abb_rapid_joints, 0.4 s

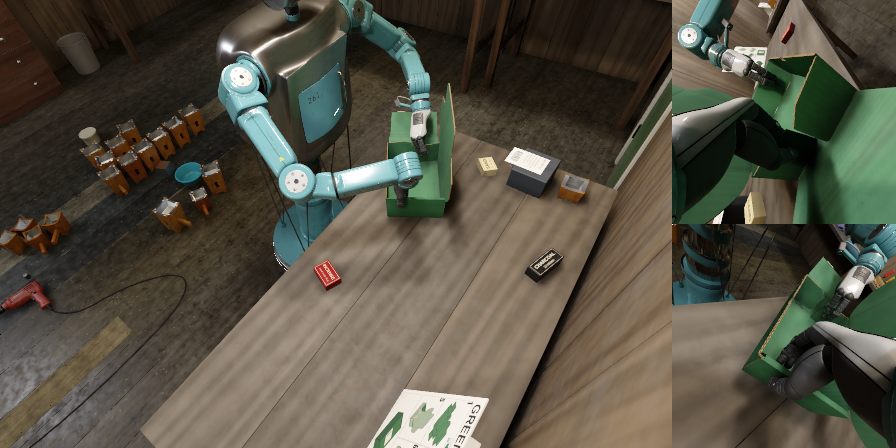R joints 63 20 -61 76 81 -86 -70, 479 -80 859, 8 -15 -99, -44 88 -17, 22, tips 16 29 122, 20 63 123, 4 68 123. L joints 21 49 -39 124 45 -49 -23, 421 155 850, 34 0 -94, -37 92 -13, 0, tips 15 -35 124, 21 -49 125, 4 -47 124. Torso joints 311. Base. Camera 876 -799 1804, -43 45 -79, 79 60 -9
T_ROB_R: MoveAbsJ [62.9,20.2,-61.1,76.3,81.0,-86.0,-69.8], vmax, fine, tool0;
T_ROB_R: g_MoveTo 21.9;
T_ROB_R: Set_thumb [16.2,28.8,122.3];
T_ROB_R: Set_index [20.5,63.3,122.9];
T_ROB_R: Set_middle [4.1,68.1,122.5];
T_ROB_L: MoveAbsJ [20.8,49.5,-39.3,123.8,44.6,-48.8,-22.5], vmax, fine, tool0;
T_ROB_L: g_MoveTo 0.0;
T_ROB_L: Set_thumb [15.5,-35.4,123.9];
T_ROB_L: Set_index [20.7,-49.3,125.3];
T_ROB_L: Set_middle [4.0,-46.9,123.6];
Set_torso [310.9];
Set_base [0.0,0.0,0.0];

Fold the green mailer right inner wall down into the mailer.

T_ROB_R: MoveAbsJ [62.5,20.0,-61.6,75.5,80.3,-85.2,-70.2], vmax, fine, tool0;
T_ROB_R: g_MoveTo 4.0;
T_ROB_R: Set_thumb [16.6,45.1,118.1];
T_ROB_R: Set_index [20.5,57.2,121.9];
T_ROB_R: Set_middle [4.1,66.0,122.9];
T_ROB_L: MoveAbsJ [20.9,49.3,-39.6,123.2,45.3,-48.3,-23.2], vmax, fine, tool0;
T_ROB_L: g_MoveTo 0.3;
T_ROB_L: Set_thumb [17.9,-54.1,117.2];
T_ROB_L: Set_index [19.3,-34.2,118.6];
T_ROB_L: Set_middle [4.3,-44.2,122.1];
Set_base [0.0,0.1,0.0];
